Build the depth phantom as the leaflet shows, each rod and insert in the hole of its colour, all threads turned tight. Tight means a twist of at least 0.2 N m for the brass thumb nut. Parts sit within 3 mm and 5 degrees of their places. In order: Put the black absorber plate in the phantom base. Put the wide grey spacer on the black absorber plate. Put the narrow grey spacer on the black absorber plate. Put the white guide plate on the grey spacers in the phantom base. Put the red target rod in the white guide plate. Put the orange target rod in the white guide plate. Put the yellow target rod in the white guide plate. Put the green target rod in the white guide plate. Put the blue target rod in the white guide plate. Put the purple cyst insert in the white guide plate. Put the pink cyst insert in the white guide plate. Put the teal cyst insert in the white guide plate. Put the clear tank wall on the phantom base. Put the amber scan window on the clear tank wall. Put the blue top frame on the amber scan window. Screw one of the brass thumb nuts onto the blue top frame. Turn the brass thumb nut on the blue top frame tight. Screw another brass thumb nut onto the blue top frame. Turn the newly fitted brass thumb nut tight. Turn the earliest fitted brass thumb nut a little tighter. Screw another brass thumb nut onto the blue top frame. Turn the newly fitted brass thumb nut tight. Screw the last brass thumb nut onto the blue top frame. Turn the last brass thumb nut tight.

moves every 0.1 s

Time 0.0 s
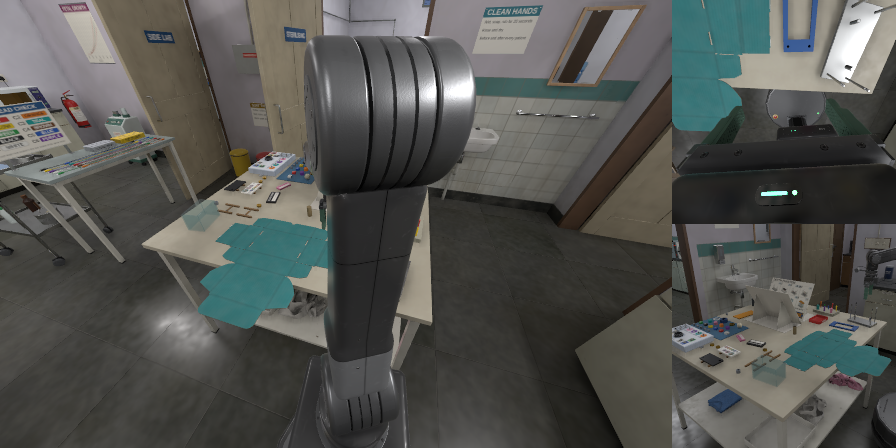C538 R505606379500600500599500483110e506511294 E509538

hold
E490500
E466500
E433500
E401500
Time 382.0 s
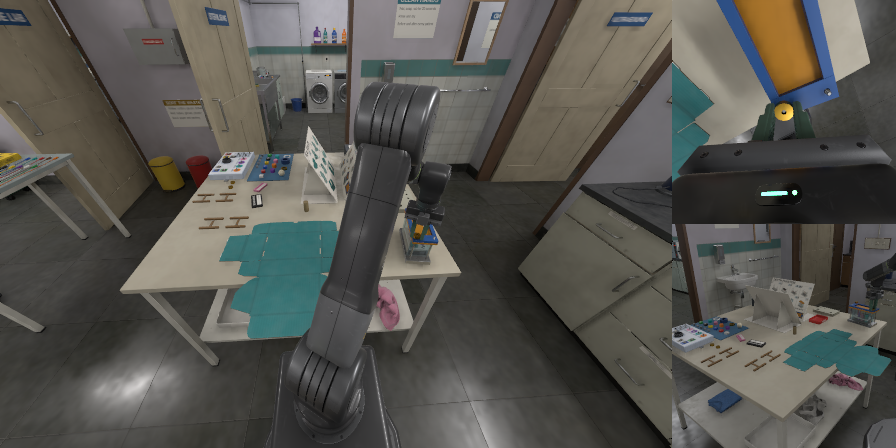C540 R570636392500600500587500450023e520525334 E496540

R500500499500559500500
R500500499500559500500
R500500499500559500500
R500500499500559500500
R499500499500553500500
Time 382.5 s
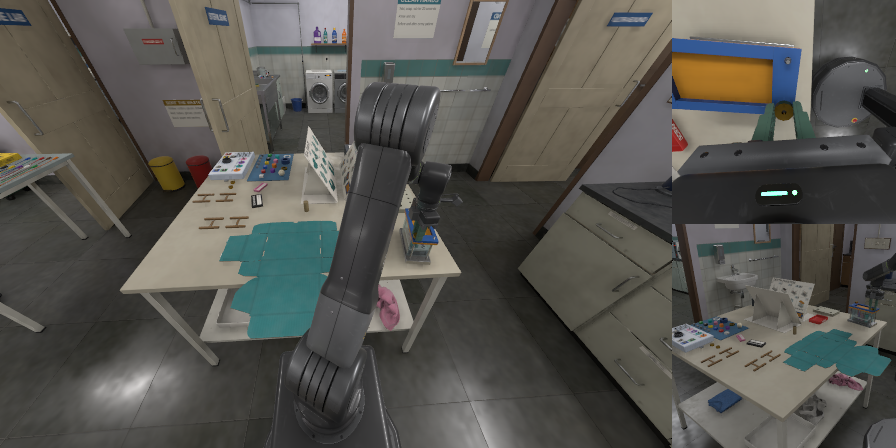C540 R570636392500600500497500400023e521525334 E496540

R499500499501542500500
R499500499501534500500
R500500499500531500500
R500500499500531500500
R500500499500532500500
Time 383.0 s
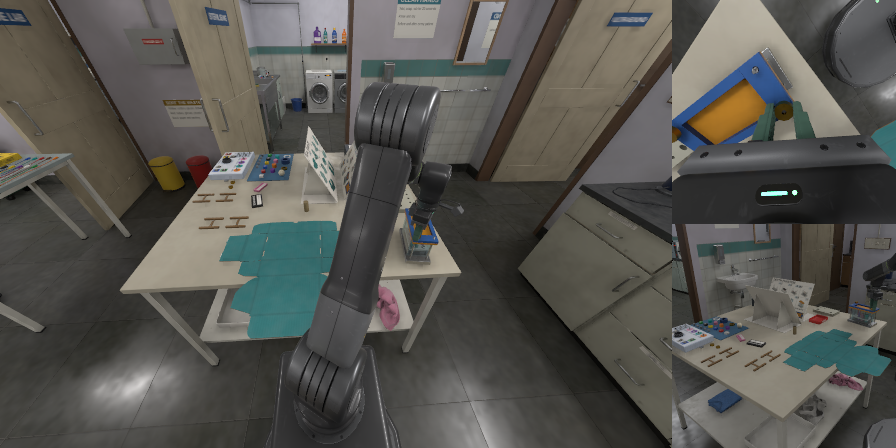C540 R570636392500600500440500420023e521525334 E496540

R499500499500525500500
R499500499500513500500
hold
hold
R499500499500502500515
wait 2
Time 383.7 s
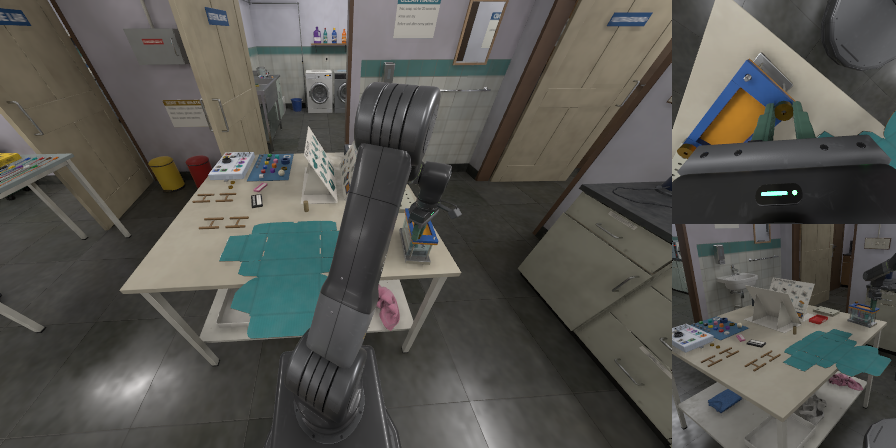C540 R570636392500600500428500431023e521525334 E496540

hold
hold
hold
R500497499
R500489499
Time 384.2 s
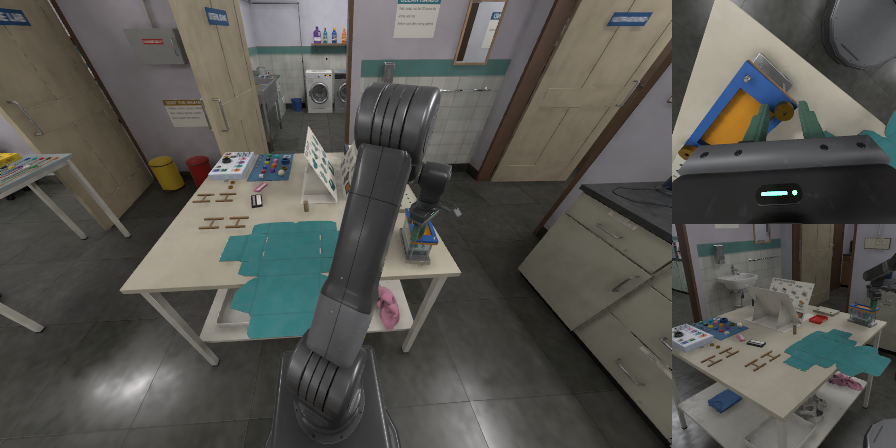C540 R570636392500600499427499431038e521525334 E496540

R500482501501497500500
R504481511501484500500
R510485522500469500500
R514492530500460500500
R515497533500457500500
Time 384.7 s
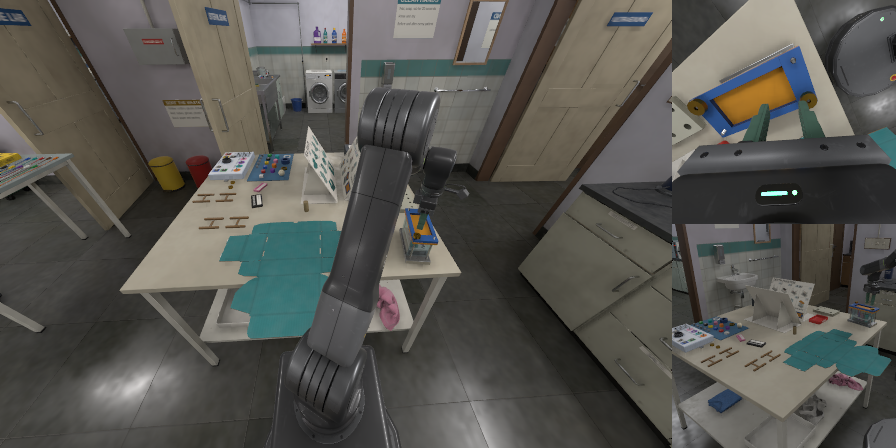C540 R575628402499600500466500406038e522527337 E496540

R515499533500456499500
R515499533500456499500
R515499532501455500500
R514500532501455500500
R515499532501456500500
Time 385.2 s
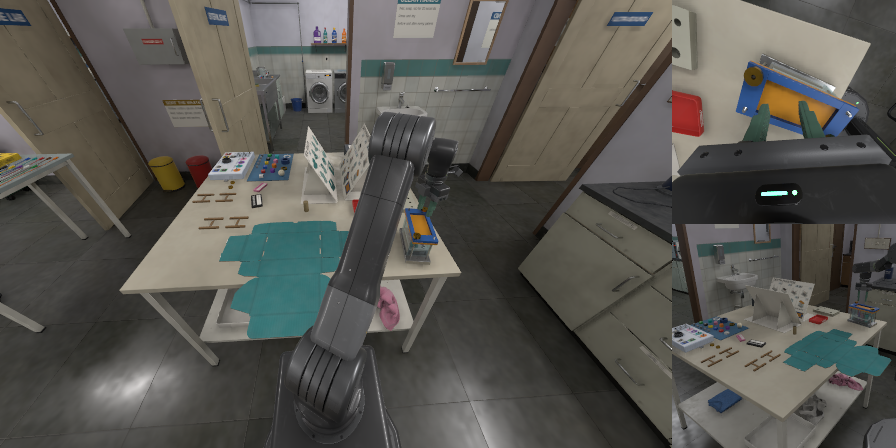C540 R584629420500600500546500411038e528538350 E496540

R514500532500457500500
R512508527500463499500
R508516520501472499500
R504517510501485500500
R501513502
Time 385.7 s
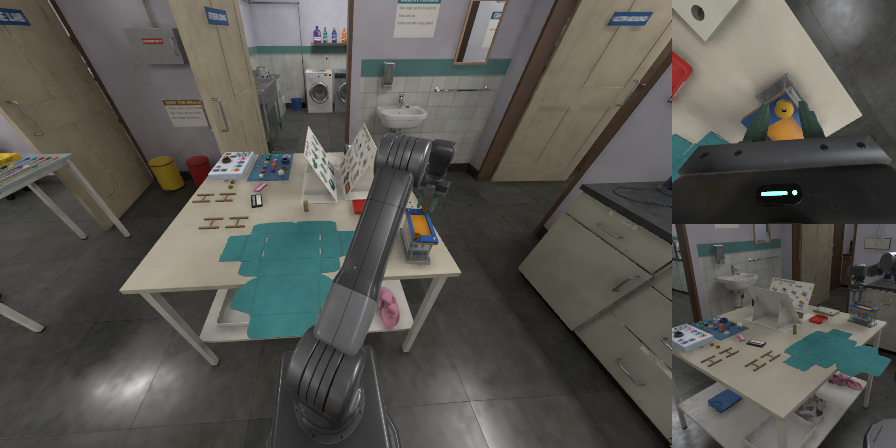C540 R589635431499600500583500444038e533551360 E496540

R500507499
hold
hold
hold
R499499499500500500462
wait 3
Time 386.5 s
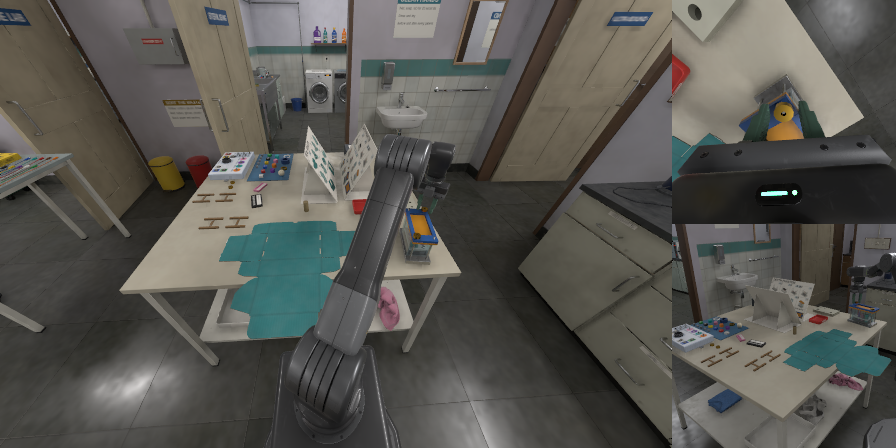C540 R589636431499600500583501444028e534551361 E496540

hold
hold
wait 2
R499498498500510499500
R498498498500529499500
R498498498500543500500
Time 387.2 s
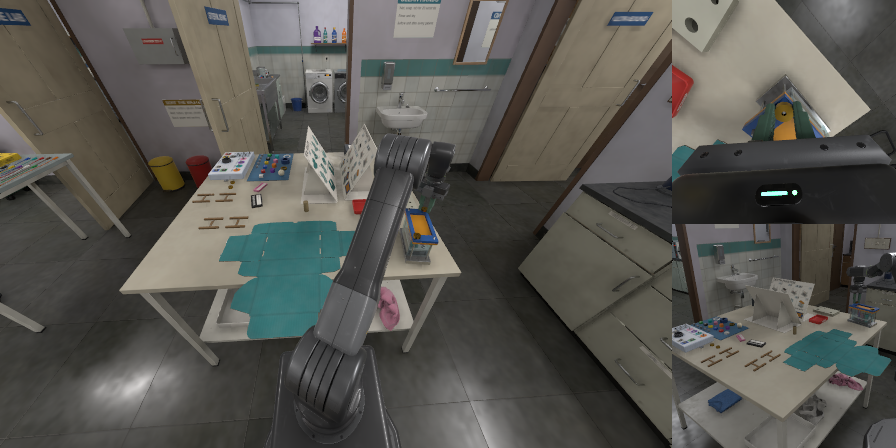C540 R589636431500600500571500430023e534551360 E496540

R498498498500548500500
R498498498500548500500
R498498498500548500500
R498498498500545500500
R498498499500538500500
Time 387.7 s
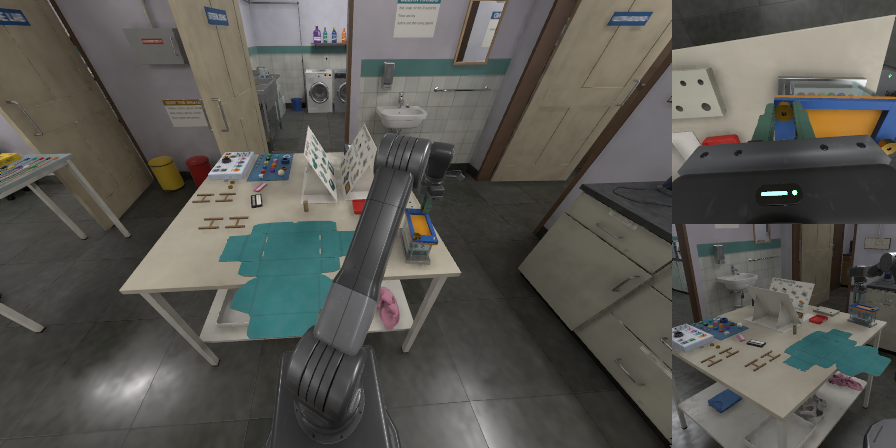C540 R589636431500600500494500400023e533551360 E496540

R498498499500533501500
R498498499500532501500
R498498499500532500500
R498498499500532500500
R498498499500525500500
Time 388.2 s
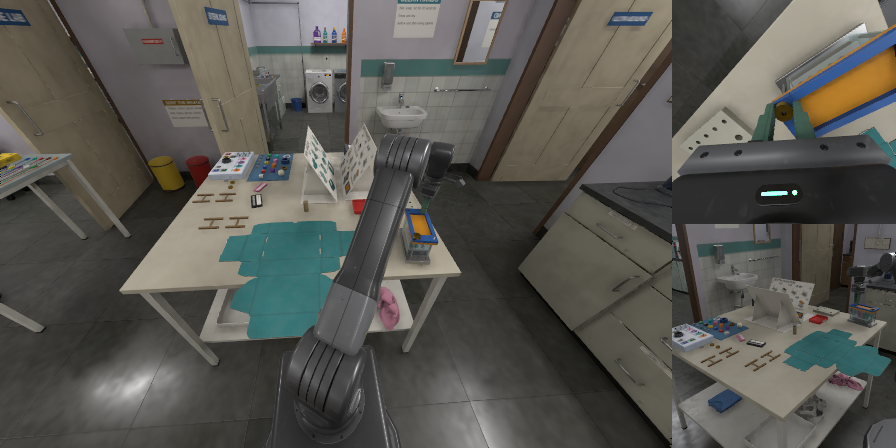C540 R589636431500600500440500420023e533551361 E496540

R498498499500514500500
hold
hold
R499498499500501500516
hold
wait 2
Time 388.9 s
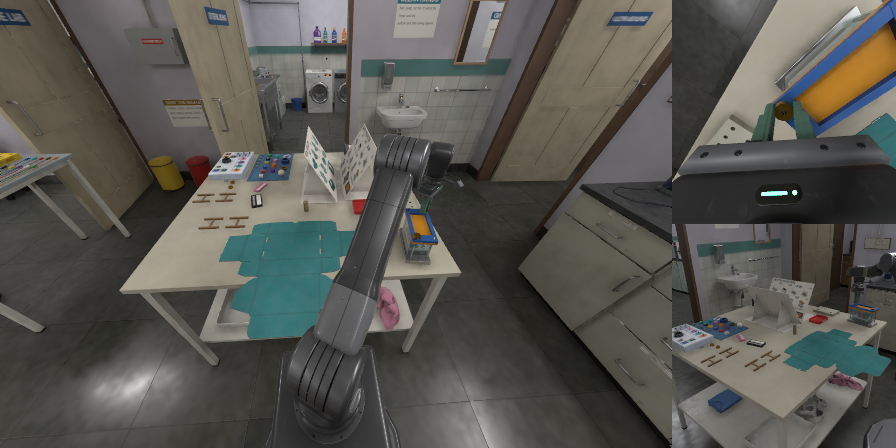C540 R589636431500600500432500427024e533551361 E496540

hold
hold
R499498499
R499490498
R498480498501499500500
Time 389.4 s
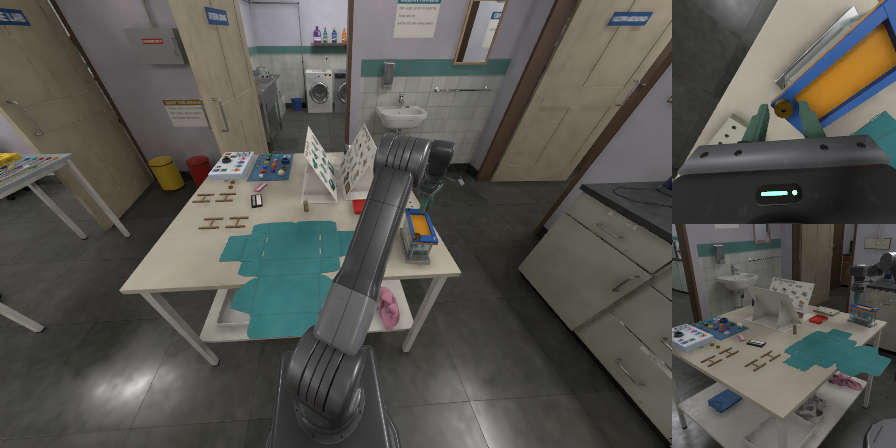C540 R589633431500600500431500427040e533551360 E496540

R492466496501494500500
R484457492500487500500
R470464486500474500500
R458479480500463500500
R451489477500458500500
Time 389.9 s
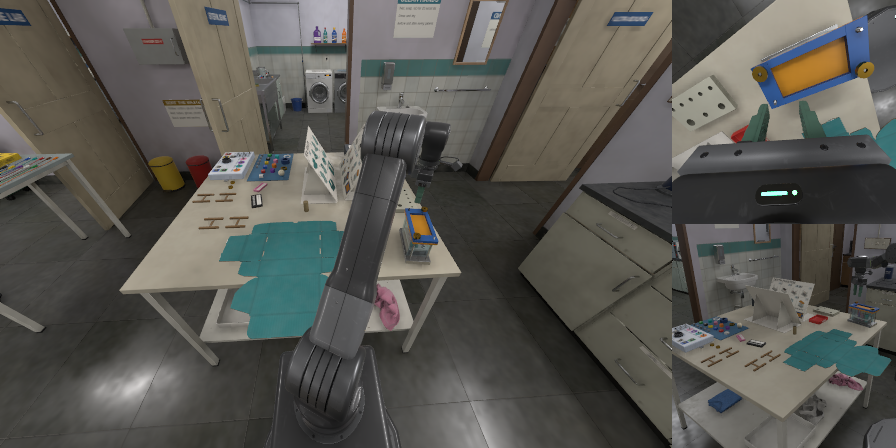C540 R574618424500600500469500405040e525538352 E496540

R449494477500456500500
R449496477500456500500
R449497477499456500500
R449497476499456500500
R449497477500455500500
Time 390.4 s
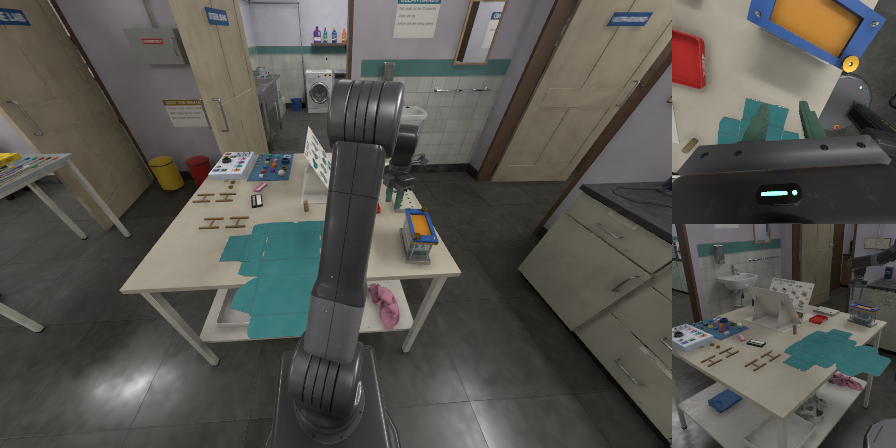C540 R547617413500600500548500412040e510524337 E496540

R449496477500455500500
R449496476500456500500
R449497476500456500500
R450497477500456500500
R450496477499456500500
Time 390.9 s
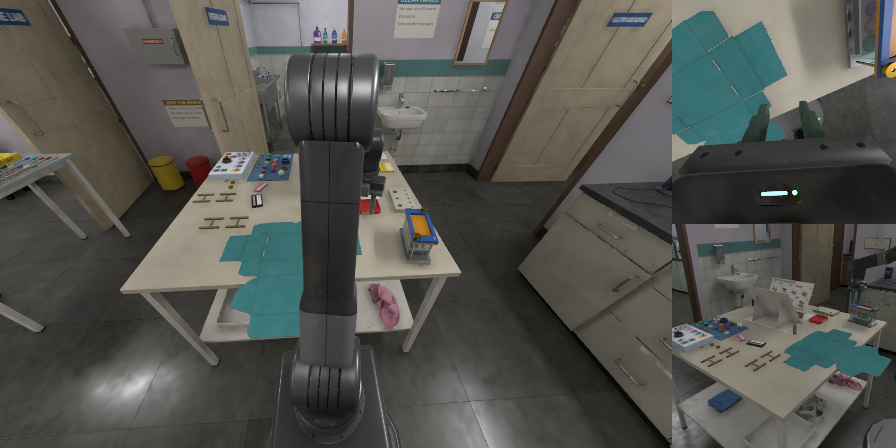C540 R521615401501600501597499476040e498516322 E496540

R450496477499456500500
R450497477499455501500
R450497477500456501500
R454497478500460501500
R460497481500465500500
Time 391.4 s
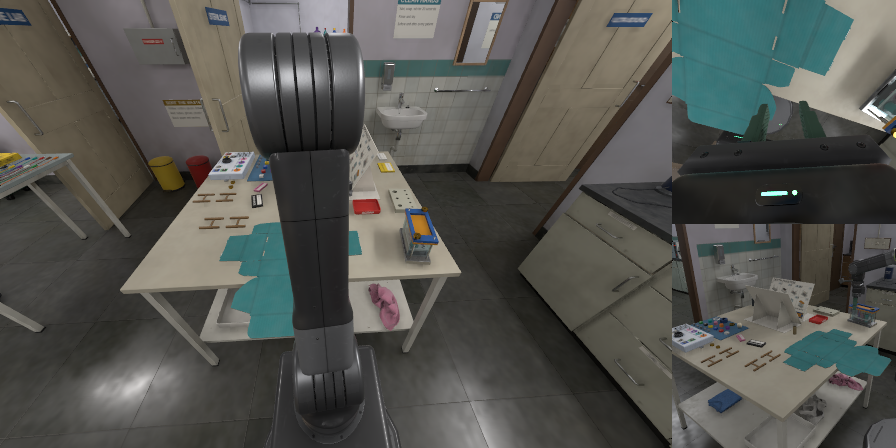C540 R495614390500600500585500552040e492512309 E496540

R471498487500474500500
R482499492500484501500
R493500496499493501500
R498500499
R500500500500500500500
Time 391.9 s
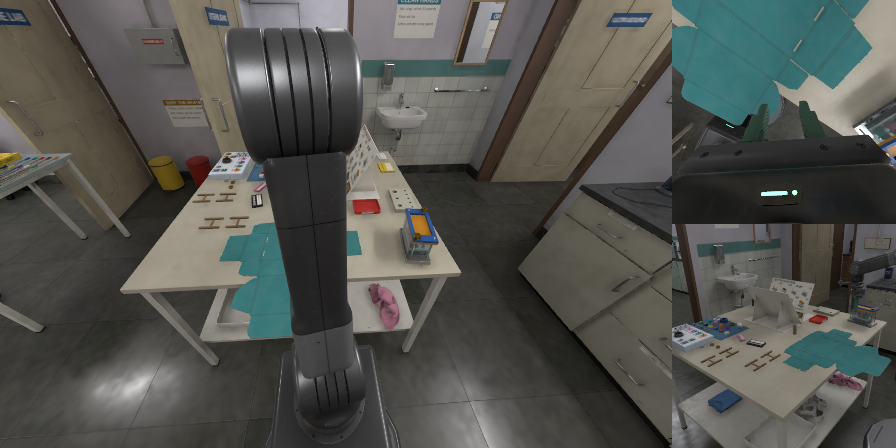C540 R488614387500600500572500569040e490511305 E496540

hold
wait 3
R501500500
hold
hold
hold
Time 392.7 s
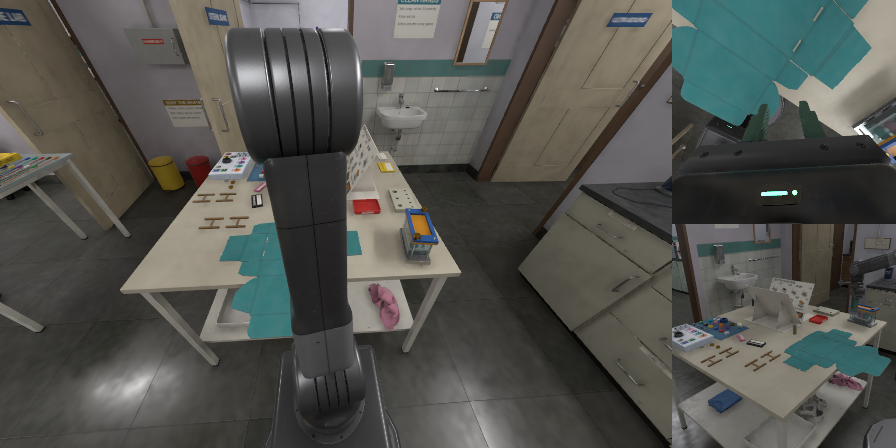C540 R488614387500600500572500569040e490511305 E496540

B500501500
B499504498
B498510496
B497515494
B496520492
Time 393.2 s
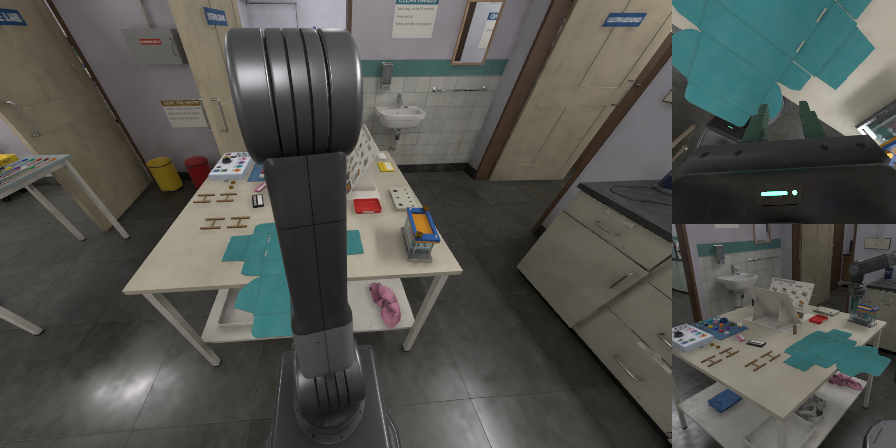C540 R488614387500600500572500569040e491511306 E496540

B496525490
B495529488
B494534486
B493539484
B492543482
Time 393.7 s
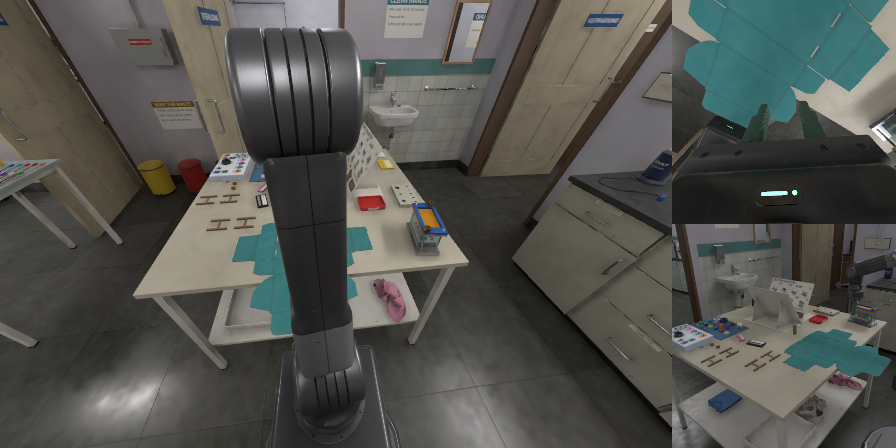C540 R488614387500600500572500569040e492511306 E496540

B492547480
B491551479
B491554478
B490558476
B489561475
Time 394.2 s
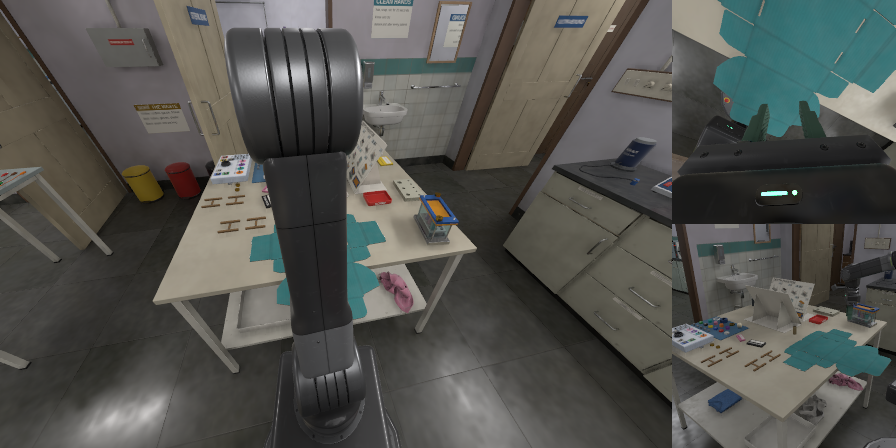C540 R488614387500600500572500569040e493511306 E496540

B489564474
B489566473
B489569471
B488571470
B488573470
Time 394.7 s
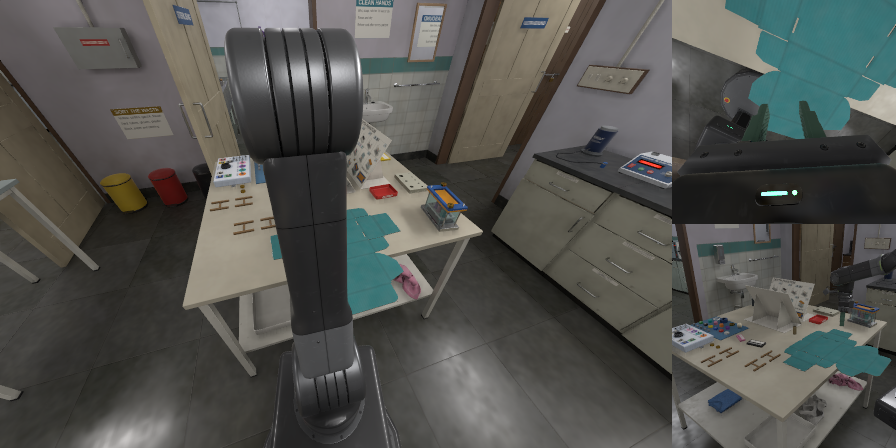C540 R488614387500600500572500569040e493511306 E496540

B488574470
B488574470
B488575469
B488575469
B487575469
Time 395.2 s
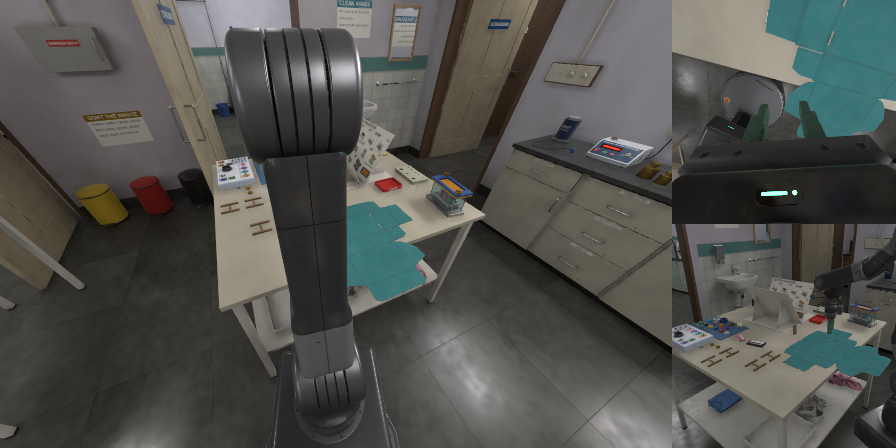C540 R488614387500600500572500569040e494511307 E496540

B487574469
B488574470
B488573470
B488571471
B489569471
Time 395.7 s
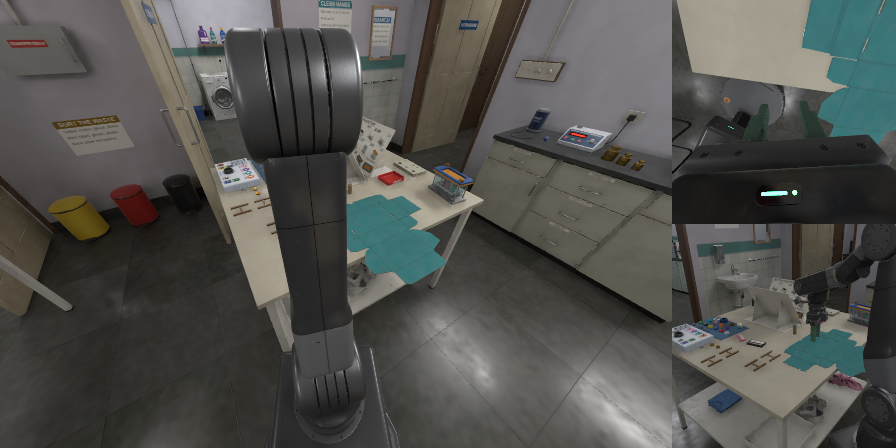C540 R488614387500600500572500569040e494511307 E496540

B489567472
B489564473
B489561475
B490558476
B491555477
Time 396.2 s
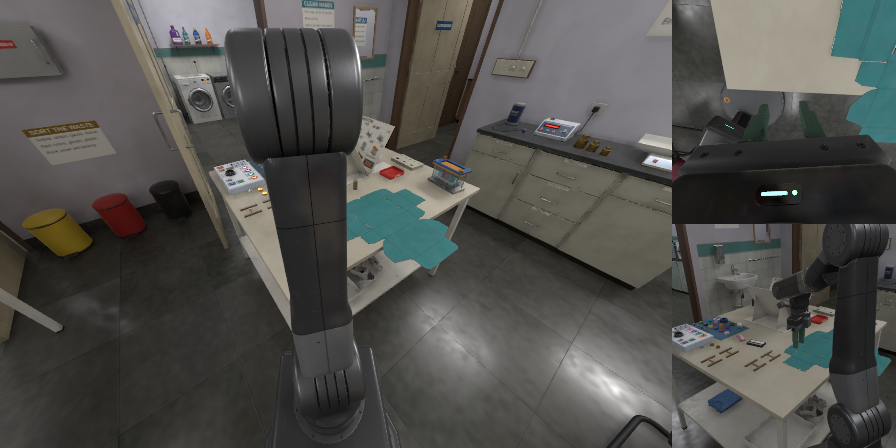C540 R488614387500600500572500569040e493511306 E496540

B491552479
B492548481
B492543482
B493539484
B494535486
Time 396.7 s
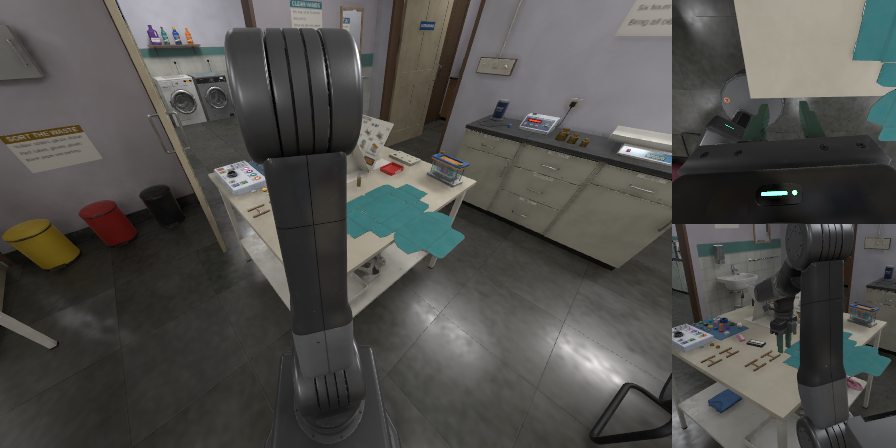C540 R488614387500600500572500569040e492511306 E496540

B495530488
B495525489
B496520491
B497516493
B498511496
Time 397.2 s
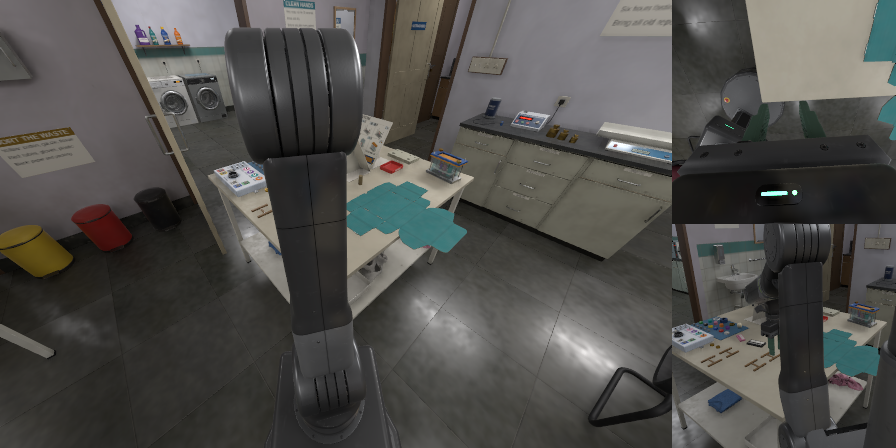C540 R488614387500600500572500569040e491511306 E496540

hold
B500503497
B501508490
B503518480
B505527470
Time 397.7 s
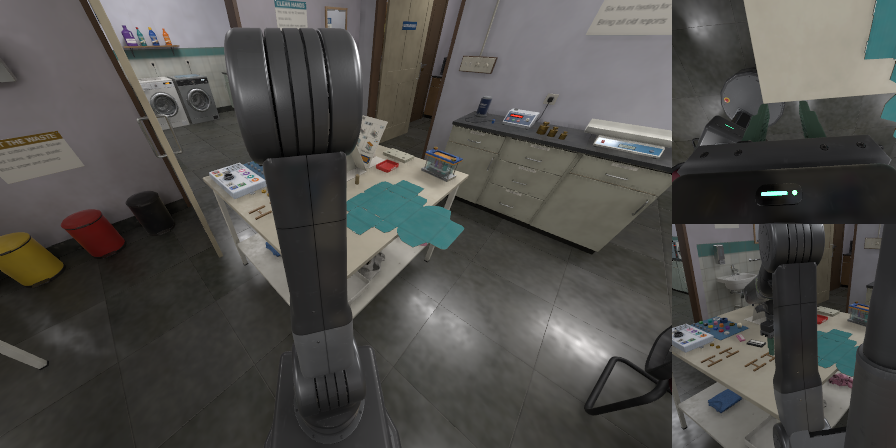C540 R488614387500600500572500569040e491511305 E496540

B507536461
B508543452
B510550444
B511555437
B513560431
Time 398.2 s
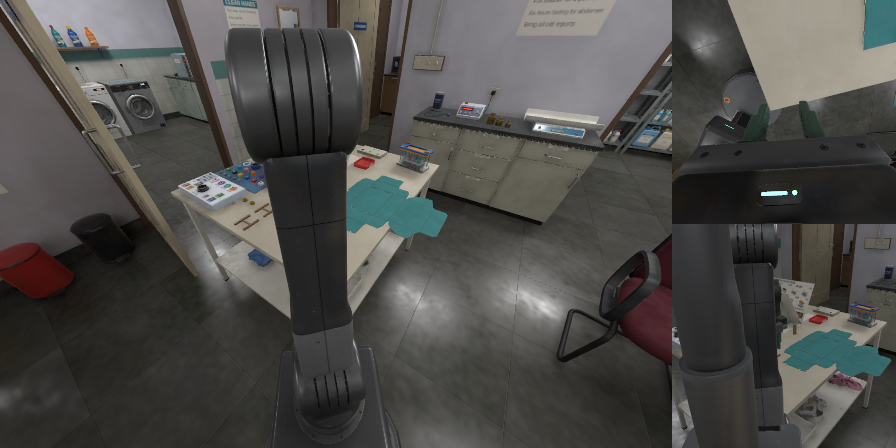C540 R488614387500600500572500569040e492511305 E496540

B514564427
B515568424
B515569422
B516570421
B516569422
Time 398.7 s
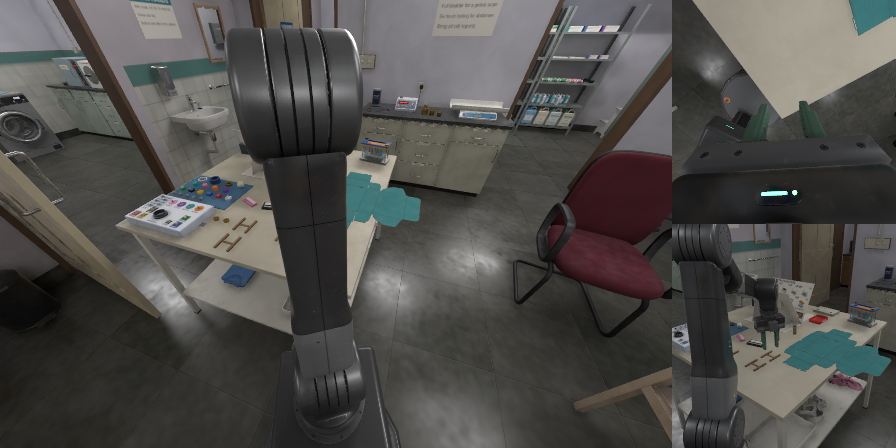C540 R488614387500600500572500569040e490511306 E496540

B515567424
B514563427
B513559432
B511555438
B509549445
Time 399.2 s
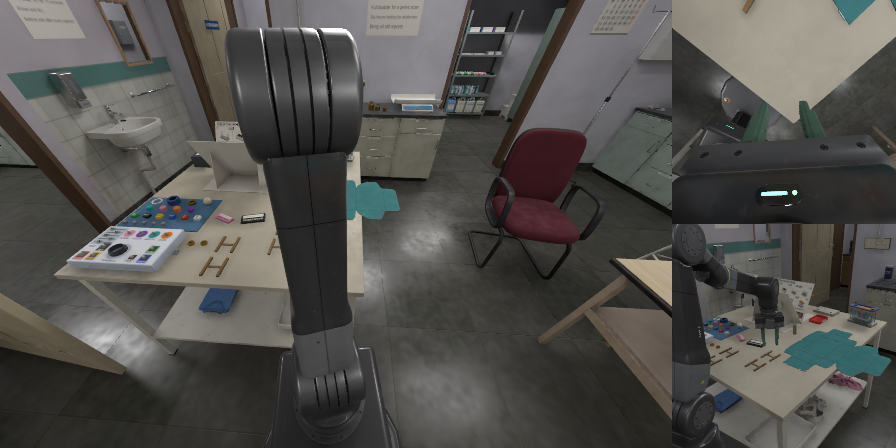C540 R488614387500600500572500569040e492511305 E496540

B508541453
B507533462
B505525472
B502517481
B501508491
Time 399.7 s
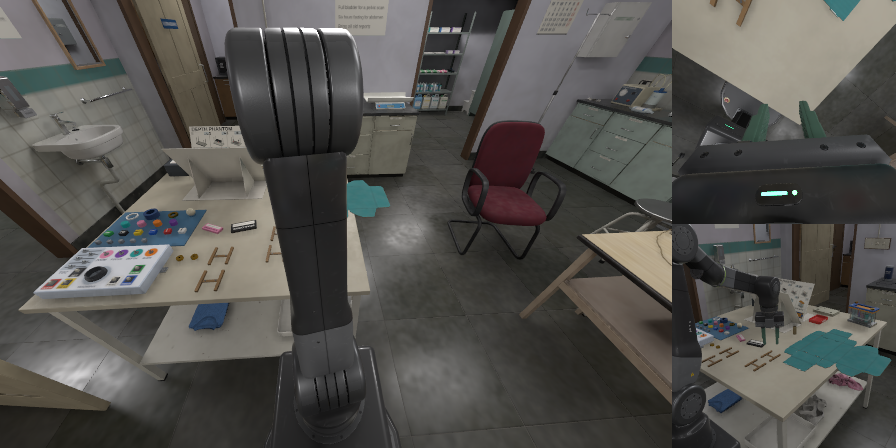C540 R489614387500600500572500569040e491511305 E496540

R502499499
hold
hold
hold
R490502500500498500500
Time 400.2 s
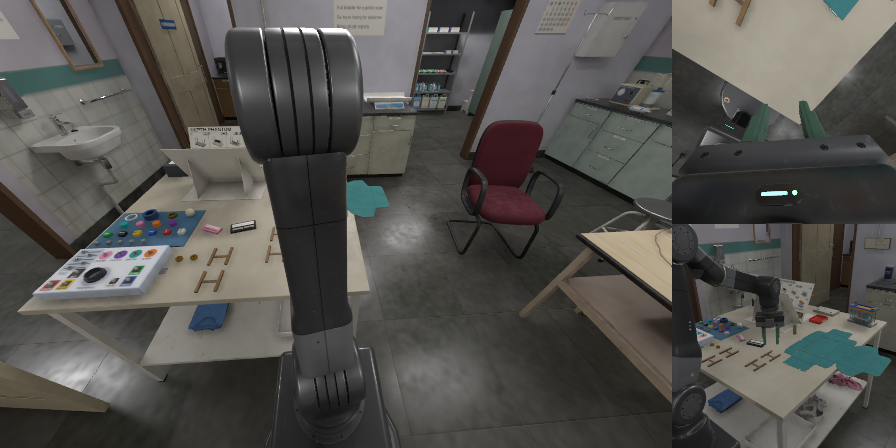C540 R488614387500600500572500569040e490511306 E496540

R478505501500496500500
R463508502500494500500
R451510503500492500500
R445512503500491500500
R444513503500491501500
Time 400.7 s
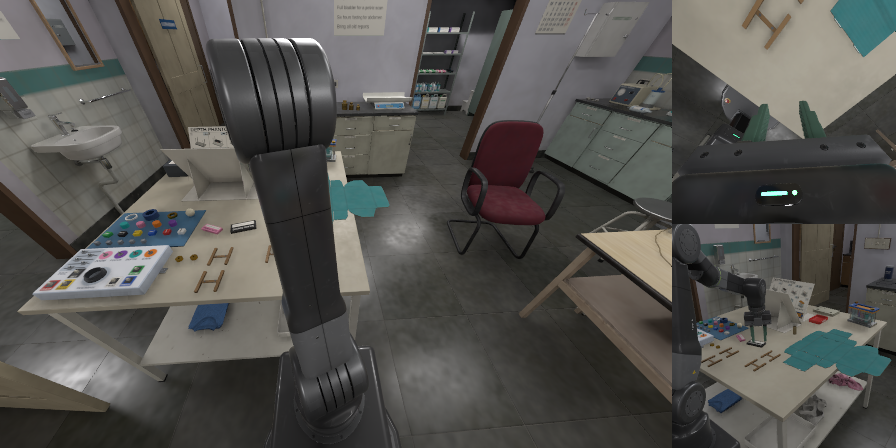C540 R465619389501600500562500578040e484513311 E496540

R444513503500491501500
R443512503500490501500
R443512503500490501500
R444513503500491501500
R444513504500491500500
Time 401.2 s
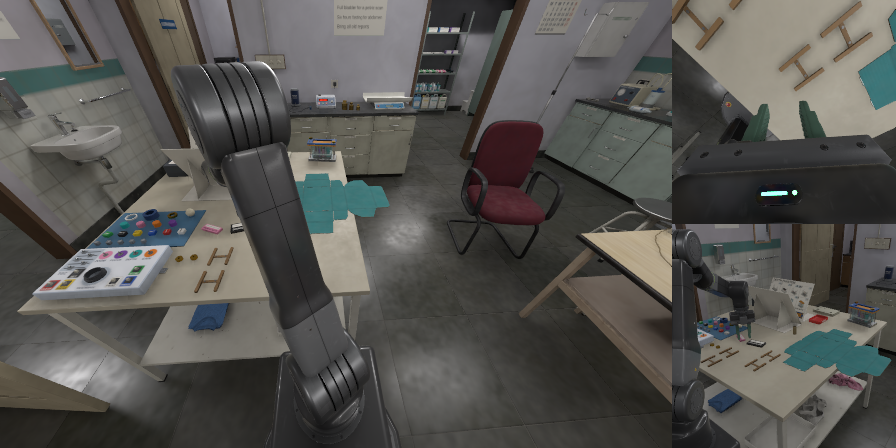C540 R435626391501600500548500588040e470518319 E496540

R444512504500490500500
R444512503500490501500
R445512503500491501500
R445512503500491501500
R444512504500490501500
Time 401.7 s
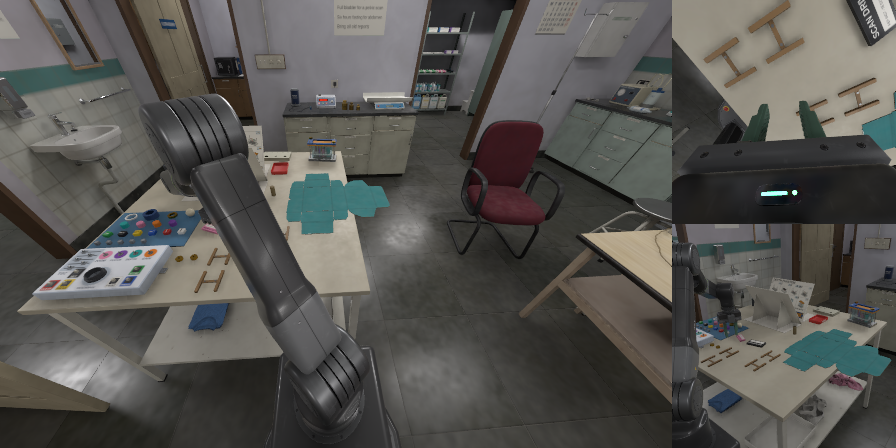C540 R408632393501600500533500594040e452527327 E496540

R444512503501490501500
R445512503501491501500
R445512503500491501500
R445513504500491501500
R446515503500491501500
